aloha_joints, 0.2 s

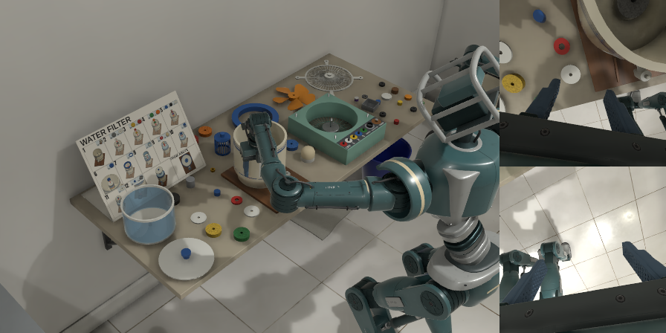R joints 111 87 -94 118 -81 105 -148, 339 -398 927, 0 0 -100, 0 -100 0, 110. L joints 93 63 -87 87 91 -92 6, 502 386 881, 7 -2 -100, -32 -95 0, 64. Torso joints 270. Base. Camera -846 1352 2297, 63 -44 -64, -57 -82 0
[1.625, 1.099, -1.510, 1.525, 1.583, -1.608, 0.100, 0.58, 1.938, 1.518, -1.636, 2.064, -1.407, 1.824, -2.575, 1.00, 0.270, 0.000, 0.000, 0.000]

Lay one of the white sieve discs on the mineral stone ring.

[1.532, 1.138, -1.533, 1.530, 1.554, -1.532, 0.101, 0.58, 1.937, 1.519, -1.637, 2.065, -1.408, 1.823, -2.575, 1.00, 0.270, 0.000, 0.000, 0.000]
